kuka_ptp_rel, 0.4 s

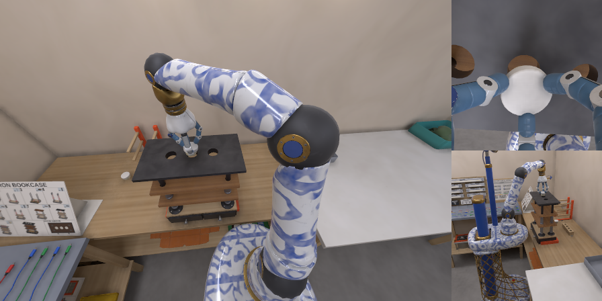R joints 8 17 58 82 -20 89 158, 422 232 1236, 7 -7 -99, -34 -94 4, 39, tips 0 -27 145, 22 13 145, -26 15 146. Torso joints 581. Base. Head -6 46. Camera 21 143 1607, 69 -7 -72, -10 -100 0

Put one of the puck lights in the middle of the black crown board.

PTP_REL {A1 -2.13, A2 0.91, A3 -0.93, A4 0.59, A5 -3.05, A6 -0.76, A7 1.66}
GRIP(23.9)
